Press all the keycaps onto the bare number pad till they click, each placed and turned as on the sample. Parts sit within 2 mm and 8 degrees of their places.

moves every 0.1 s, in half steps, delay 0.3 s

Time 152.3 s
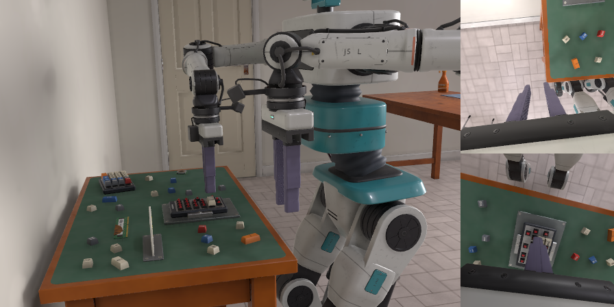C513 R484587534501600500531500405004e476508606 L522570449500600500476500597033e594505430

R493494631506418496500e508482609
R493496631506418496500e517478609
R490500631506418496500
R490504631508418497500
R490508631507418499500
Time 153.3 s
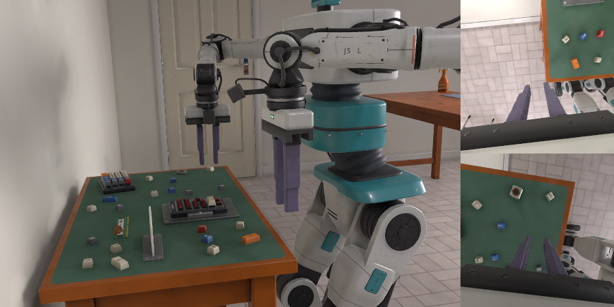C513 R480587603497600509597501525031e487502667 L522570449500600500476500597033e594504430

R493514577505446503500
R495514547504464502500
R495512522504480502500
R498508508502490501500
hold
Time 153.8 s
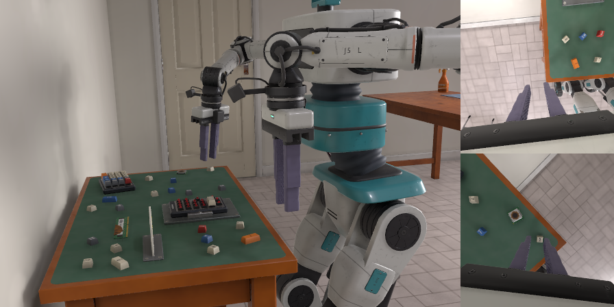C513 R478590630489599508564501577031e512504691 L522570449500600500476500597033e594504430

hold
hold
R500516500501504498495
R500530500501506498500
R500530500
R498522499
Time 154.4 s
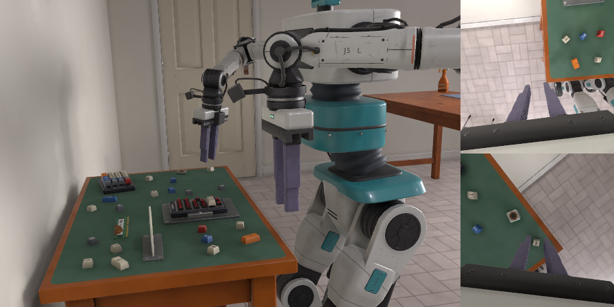C513 R478592632488599508559501581031e515505692 L522570449500600500476500597033e594504430

R500514500
R500506500
hold
hold
R500500500500500500488
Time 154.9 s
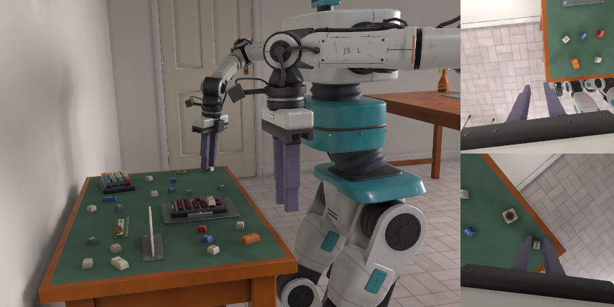C513 R478598632489599509561500579026e513506691 L522570449500600500476500597033e594504430

hold
hold
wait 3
R501484498
R502468492
R500470460499492502500e467486481
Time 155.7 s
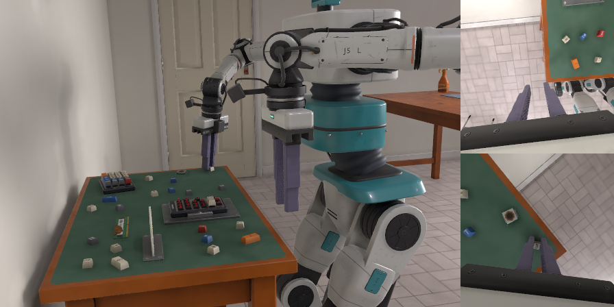C513 R478598632489599509561500579016e513506691 L522570449500600500476500597033e594504430

R499484421500482500500e430486452
R497488394500474500500e404484423
R498488378500472500500e400486405
R499486372500472500500
R502488371500472500500
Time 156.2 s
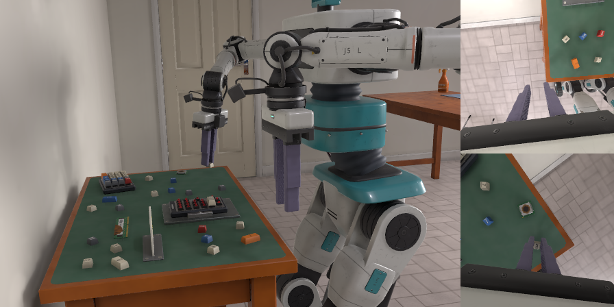C513 R478593623488599508556500583016e506504686 L522570449500600500476500597033e594504430

R500488370498470499500
R499490372498470499500
R499488372497470501500
R502488371497470501500
R501490373498470499500e482496384
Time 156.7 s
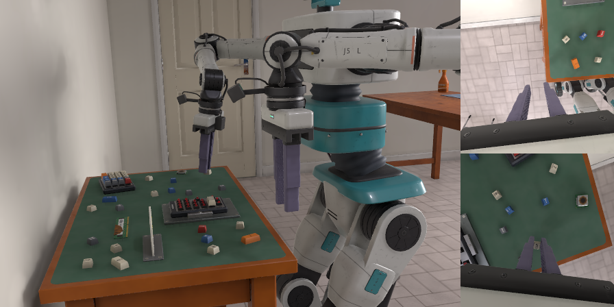C513 R477589585486599505529499596016e481501657 L522570449500600500476500597033e594504430

R499490372498470499500
R499490372497472501500
R502496376497472501500
R498500396497476501500
R498504423499480502500
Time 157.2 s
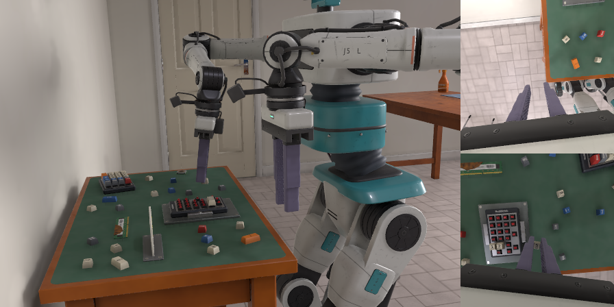C513 R477586550486599501501499600016e474501624 L522570449501600500476500597033e594504430

R498508454499486502500
R497510479497492501500
hold
hold
hold
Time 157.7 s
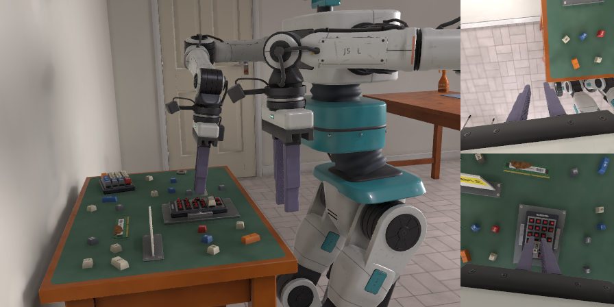C513 R477587528486599498483499599016e477504602 L522570449500600500476500597033e594504430

R500500500
R500502500
R500510500
R499516502
R497516501
R498512499
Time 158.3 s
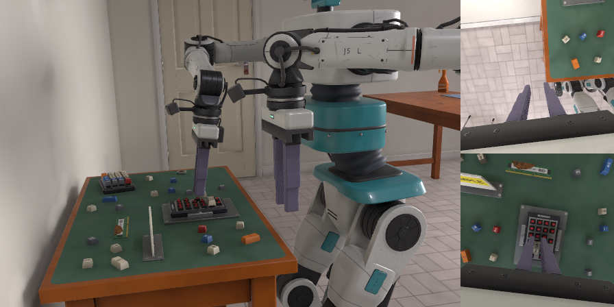C513 R477588528486599497482500598016e477504602 L522570449500600500476500597033e594504430

hold
R500502500500500500506
hold
hold
R500500500
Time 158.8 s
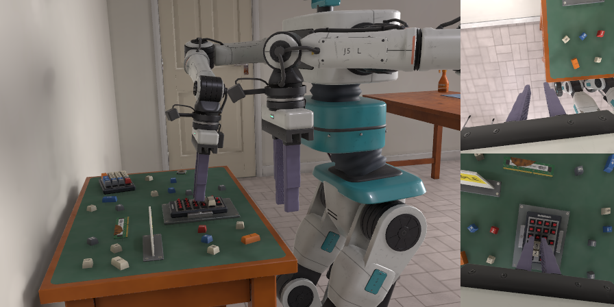C513 R476591528486599497482500598016e477506602 L522570449500600500476500597033e594504430

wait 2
R502498501501500498500
R511490501504500484500
R517484502505500471500
R513488502504500479500
R506496501
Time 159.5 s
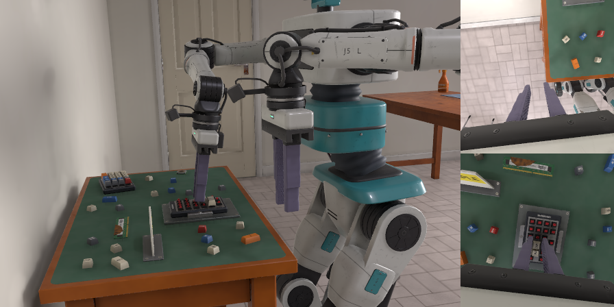C513 R477591528486599498482500598022e477506602 L522570449500600500476500597033e594504430

hold
R500500500500500500478
hold
hold
hold
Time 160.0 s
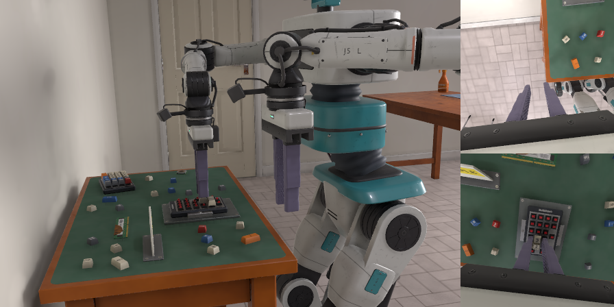C513 R479589528500600500482500598022e477507602 L522570449500600500476500597033e594504430

hold
hold
hold
R500506500
R499510502
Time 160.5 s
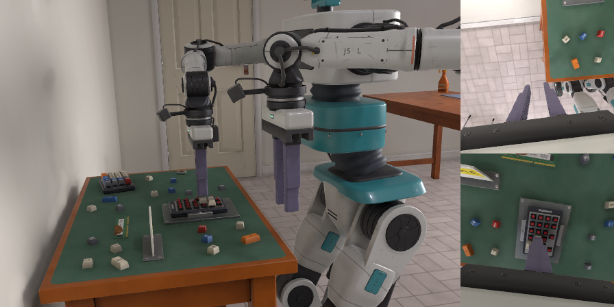C513 R479589528500600500482500598000e477507602 L522570449500600500476500597033e594504430

R499514502
R500518500
R500518500
R500524500
R500524500
R500526500
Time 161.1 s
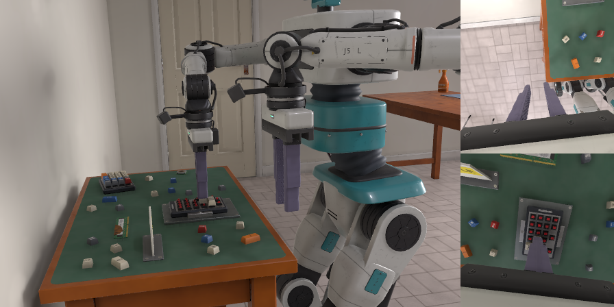C513 R479590528500600500482500598000e477508602 L522570449500600500476500597033e594504430

hold
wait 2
R500506500
R497486505500504500531
R484476528500526500500
R469474554499550502500
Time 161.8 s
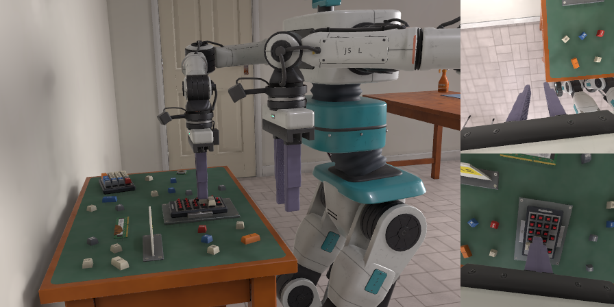C513 R479591528499600500482500598000e477509602 L522570449500600500476500597033e594504430

R452484577500566504500
R442490594502574505500
R440494602502578505500
R440496602502580505500
R440498602503580504500
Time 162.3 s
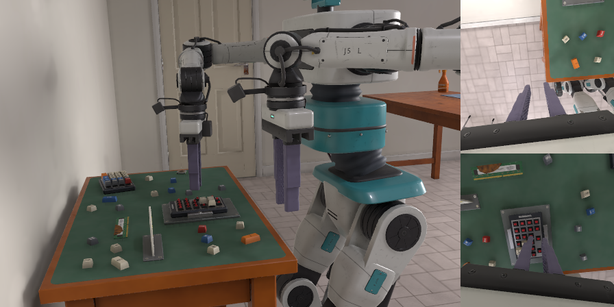C513 R473586539498600500515500599031e475505613 L522570449500600500476500597033e594505430

R442500603505578503500e508488573
R442504603505578503500
R442506603505578503500
R442510603506578501500
R443512601506578501500
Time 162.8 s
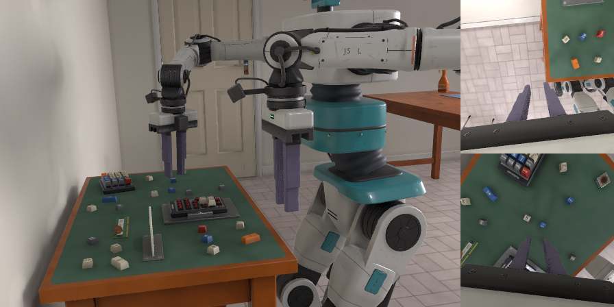C513 R457585567496600505578500562031e475502636 L522570449500600500476500597033e594505430

R443514601506578501500
R446514598506576501500
R456514583504566500500
R468512560504550500500
R480512535504532500500
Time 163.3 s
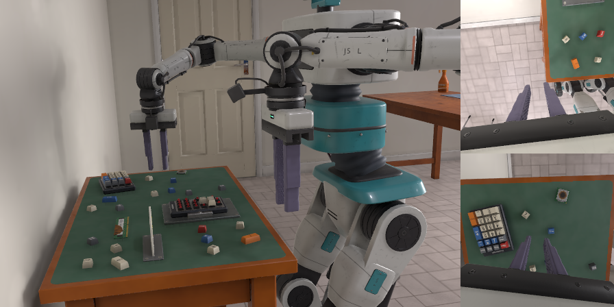C513 R441588595501599511600500492031e479504650 L522570449500600500476500597033e594505430

R490512515502518501500
R497508505502508501500
hold
R501500498500500500500
hold
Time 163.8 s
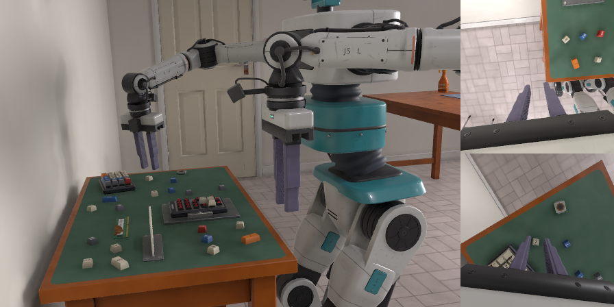C513 R434591610507599513588500453031e480506653 L522570449500600500476500597033e594505430

R500502500500500500495
R500516500
R500528500e498508495
R500530500500502500500e498508495
R498522499e501508498
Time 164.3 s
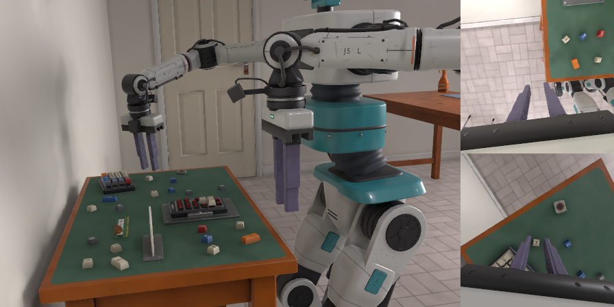C513 R434592610507599513587500450031e480506653 L522570449500600500476500597033e594505430

R498514499e501504498
R500506500
hold
R500502500
R500500500500500500488
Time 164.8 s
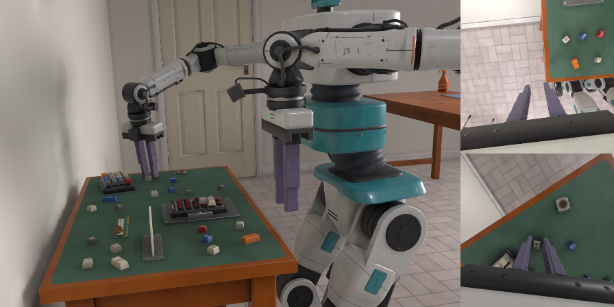C513 R433598610508599513586500450026e479509652 L522570449500600500476500597033e594505430

R500500500
hold
hold
hold
hold
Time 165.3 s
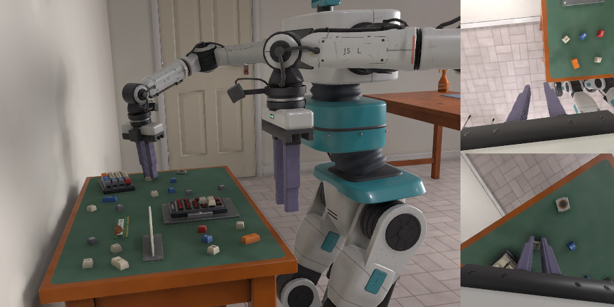C513 R434598610508599513586500450016e479509652 L522570449500600500476500597033e594504430

R500482500
R503468495500496500500
R516470468500474500500
R530484435500450500500
R540488411500434500500
R546488400500424500500
R548486395500422500500
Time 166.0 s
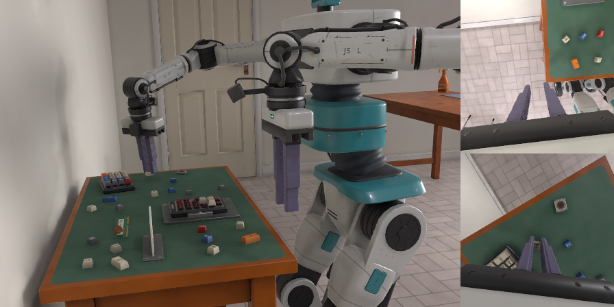C513 R435593607506599513590500457016e479506652 L522570449500600500476500597033e594504430

R549486393500422500500
R549488393499422497500
R549488393499420497500e492488431
R549486393498420499500
R549486393500422500500
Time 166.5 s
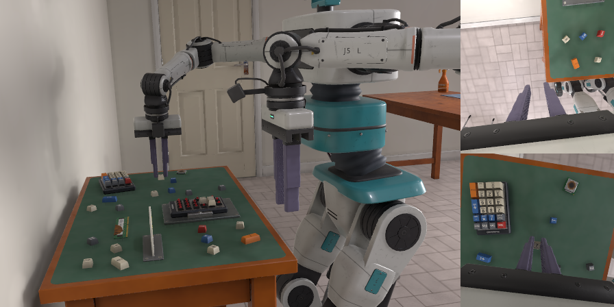C513 R447590580496599515597501525016e475504638 L522570449501600500476500597033e594504430

R550490391500422500500
R548492390498422499500
R550494391498422499500
R551498394498424499500
R542502412500434500500
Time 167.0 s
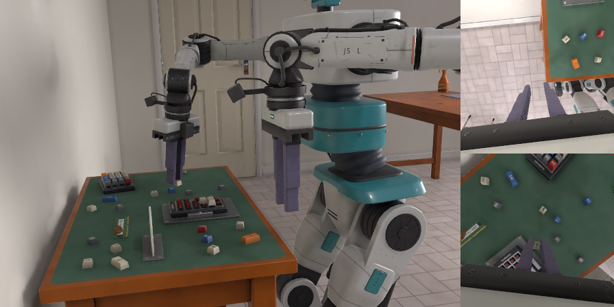C513 R459587553488599509560499580016e474502617 L522570449501600500476500597033e594504430

R530506435500448500500
R517508462498466499500
R507508481497480501500
R504506493
hold
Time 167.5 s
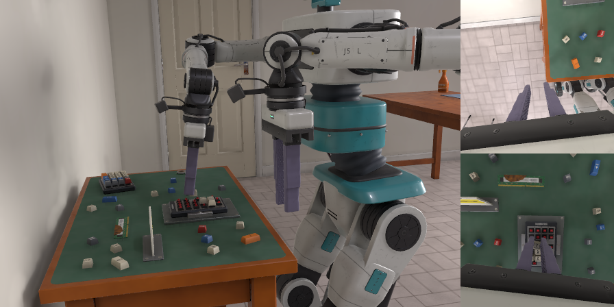C513 R471586526485599500496499600016e478504599 L522570449500600500476500597033e594504430

R499502502500500500500
hold
hold
R500508500
R499516502
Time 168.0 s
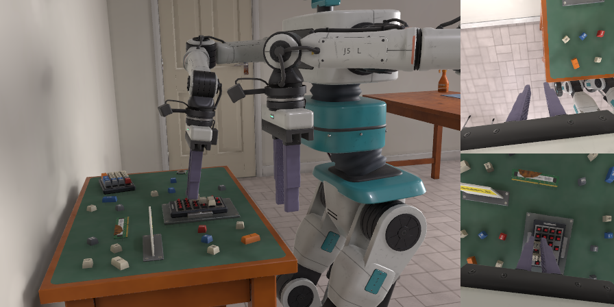C513 R473588522485599497482500598016e478505597 L522570449500600500476500597033e594504430

R499516502
R498510499
hold
R500502500500500500506
hold
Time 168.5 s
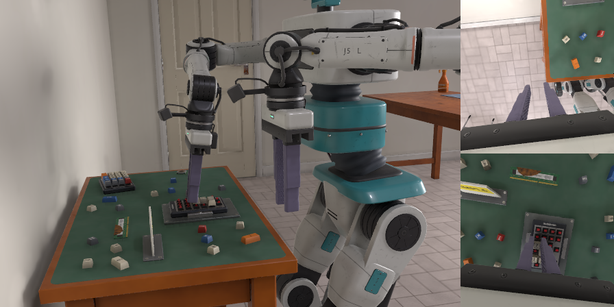C513 R473590523485599498482500598016e478506597 L522570449500600500476500597033e594504430

hold
hold
hold
hold
R503498499499500497500
R511490501502500483500
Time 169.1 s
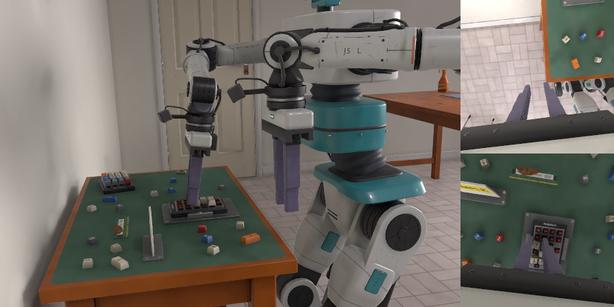C513 R473591523485599498482500598022e479507597 L522570449500600500476500597033e594504430

R517484502505500471500
R513488502505500478500
hold
R502500501
R500500500499500502478
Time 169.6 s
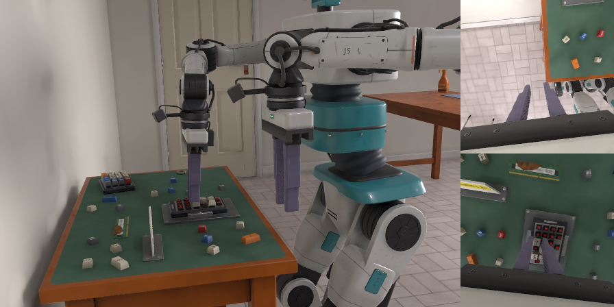C513 R474589523497600499483500598022e479507597 L522570449500600500476500597033e594504430

hold
hold
hold
hold
hold
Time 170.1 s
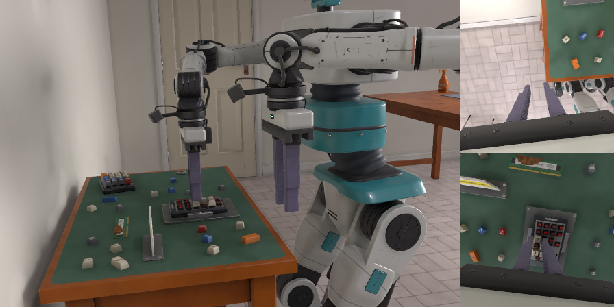C513 R475588523500600499482501598022e479508597 L522570449500600500476500597033e594504430

hold
R500506500
R500510500
R500516500
R500516500
R501518503
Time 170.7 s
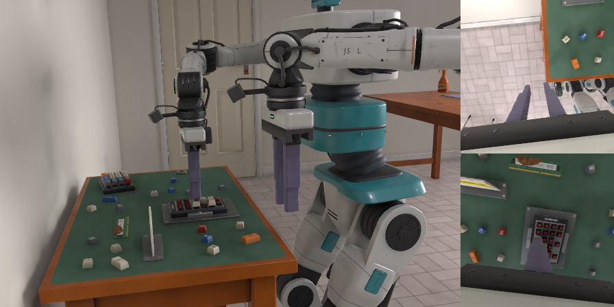C513 R475589523500600499483501598000e479508597 L522570449500600500476500597033e594504430

R501524503503500499500
R501526503
R501526503
hold
hold
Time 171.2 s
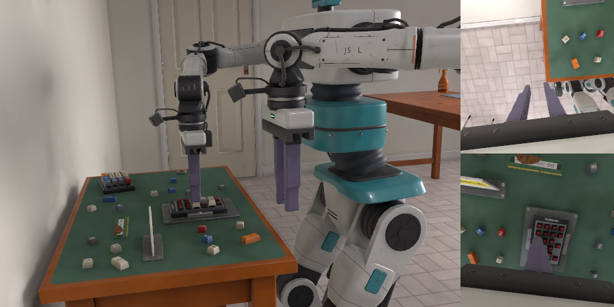C513 R475591523500600499483500598000e479509597 L522570449500600500476500597033e594504430

R501506503
R498486504500504500531
R490476515499532502500
R481476529500564504500
R470486543500586504500
R461492552501596503500
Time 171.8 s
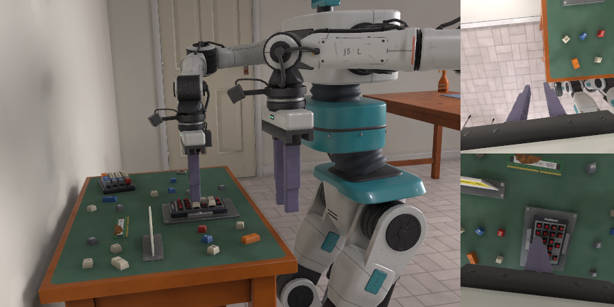C513 R475590523500600500484500599000e479508597 L522571449501600500476500597033e594505430

R458494557503602504500
R459496560504604504500
R461498561504602504500e494488539
R461500561504602502500e494488535
R460504558504602500500
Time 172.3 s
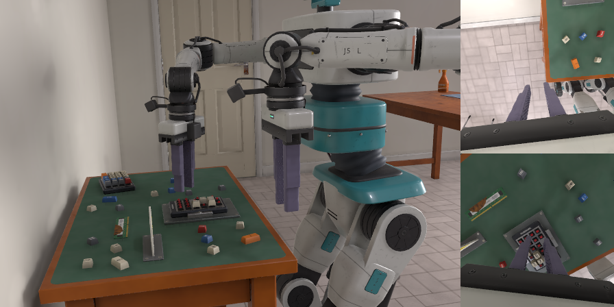C513 R468586533497600502550500586031e476505607 L522570449500600500476500597033e594504430

R461508559506602501500
R463512560506602501500
R462510557505602498500
R463512555505602498500
R465512552505600498500
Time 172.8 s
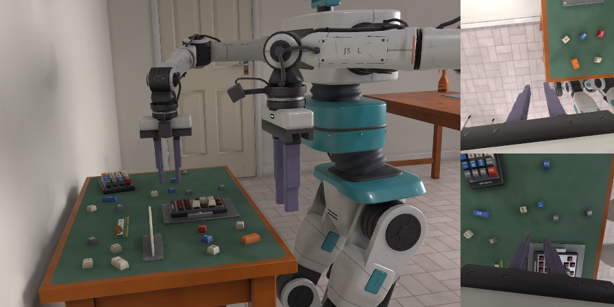C513 R456586551500600509600500497031e474503617 L522570449500600500476500597033e594504430

R472514542504586497500
R480514530501566498500
R489512517503544499500
R495510506503524499500
R498506499500510500500
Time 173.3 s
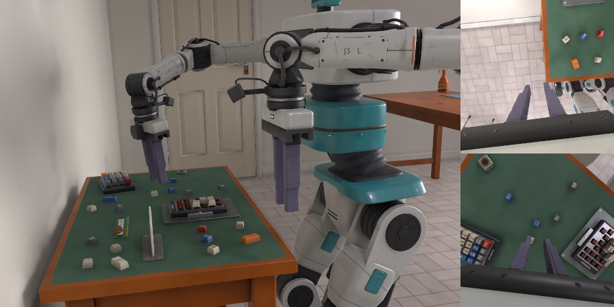C513 R447589565510599508563500423031e474506625 L522570449500600500476500597033e594504430

R500502500
hold
hold
R500516500500498500495
R500530500
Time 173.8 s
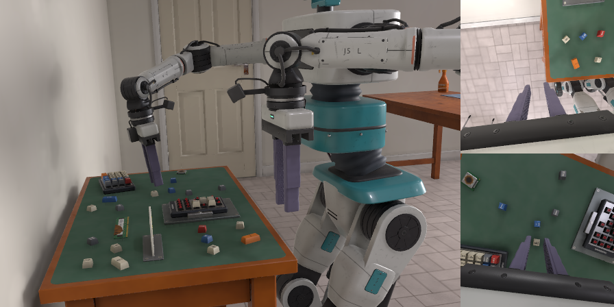C513 R445592568514599505538500407031e474508627 L522570449500600500476500597033e594504430

R501530498
R501522498
R500514500
R499508502
hold
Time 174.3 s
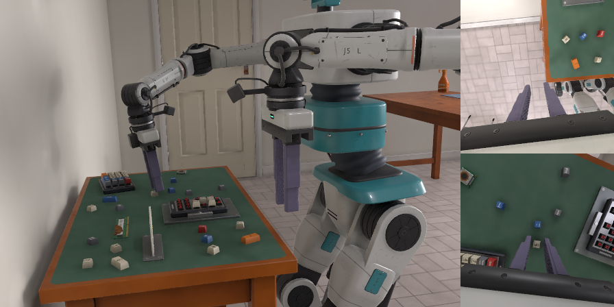C513 R445596568514599505539500408031e474510626 L522570449500600500476500597033e594504430

hold
R500498500500500500488
hold
hold
hold
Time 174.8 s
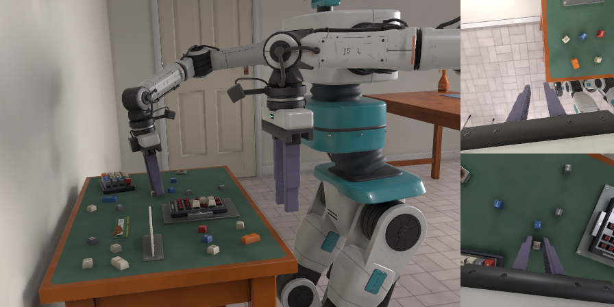C513 R445598568513599505539500408026e474511626 L522570449500600500476500597033e594504430

R500484500
R504466496500494500500
R527464473500468500500
R556470447500438500500
R574472428502416501500
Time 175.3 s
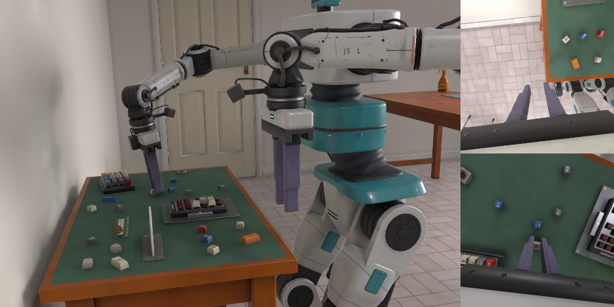C513 R445596568513599505539500408016e474511626 L522570449500600500476500597033e594504430

R585472420500404500500
R590476415501400498500e508480426
R585482415501404498500e514484418
R572494429500418500500e515494429
R555502445498436499500e513500451
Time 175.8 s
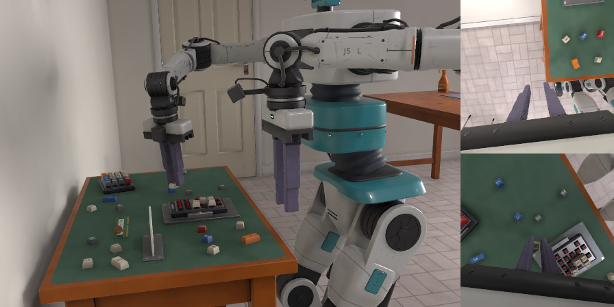C513 R460588553507599512584500446016e474506616 L522570449501600500476500597033e594504430

R532506467498458499500
R516510486501476498500
R504508496501488498500
hold
hold
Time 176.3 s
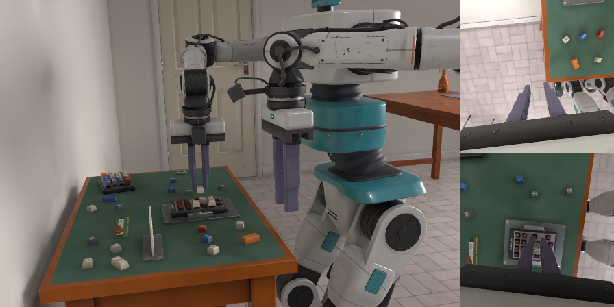C513 R478587536498599515599500515016e478503600 L522570449500600500476500597033e594504430

R500500500
R500502500
R500510500
R500516500
R500516500
R500510500499500502500
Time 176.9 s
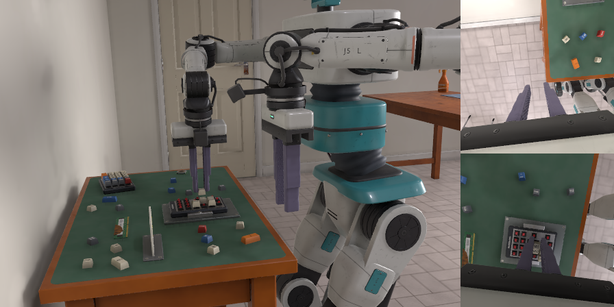C513 R478588536498599515598500518016e478504599 L522570449500600500476500597033e594504430

R502506501
R502502501500500500506
R500502500
hold
hold
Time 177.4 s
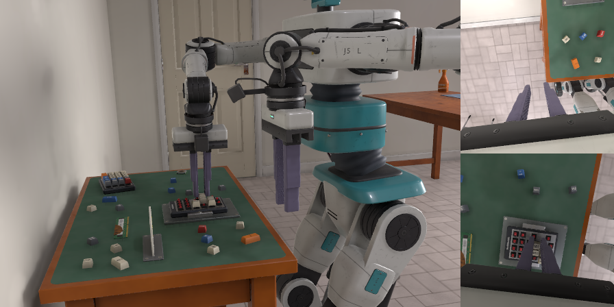C513 R478591536497599514598500518016e478506599 L522570449500600500476500597033e594504430

hold
hold
R500498500496500498500
R502490492484500496500
R502484483473500495500
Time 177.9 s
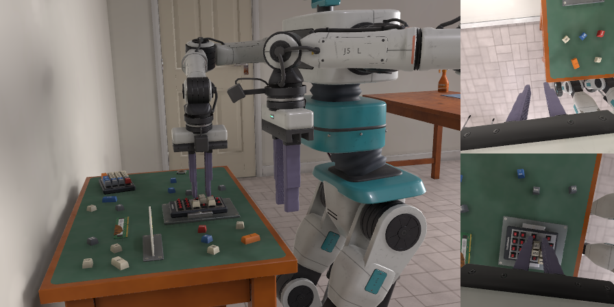C513 R478591536497599515598500518022e478506599 L522570449500600500476500597033e594504430

R503486486479500496500
R501494494492500498500
R501500498
R500500500500500500478
hold
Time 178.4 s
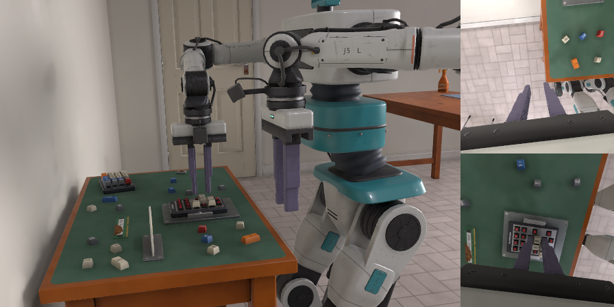C513 R478588533500600500598500518022e476506606 L522570449500600500476500597033e594504430

hold
hold
hold
hold
R500502500
R500506500
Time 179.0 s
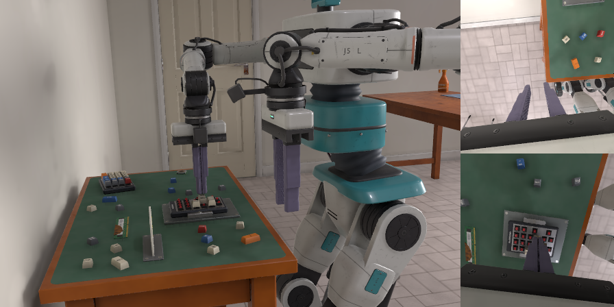C513 R478588533500600500598500518000e476506607 L522570449500600500476500597033e594504430

R500510500
R500514500
R500518500
R500518500
R500524500
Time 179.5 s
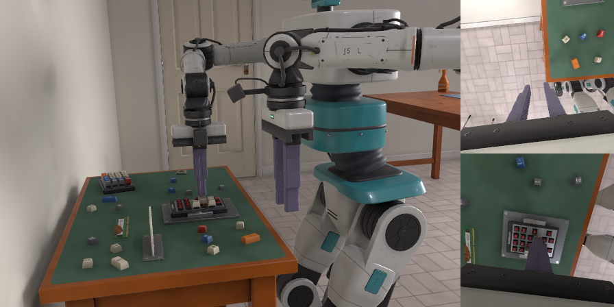C513 R478590533500600500598500518000e476506606 L522570449500600500476500597033e594504430

R500526500
R500526500
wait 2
R500506500 L474498503499508502497
R499486506500498500533 L445496506499518502497
R498470535498486499500 L412492510501528503500
